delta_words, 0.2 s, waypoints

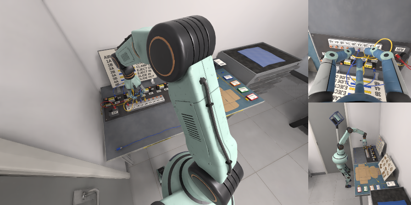R -107 506 444, 16 99 -1, -98 16 11, 27, tips 0 -21 147, 19 11 147, -19 11 147. Base. Head -20 53. Camera 709, 0 80 60, 100 0 0

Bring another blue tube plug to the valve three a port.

R right 61 down 9 near 18 tipnear 1 ccw 4 tipright 8 open 1t500499500i500500500m500500500 B500500500
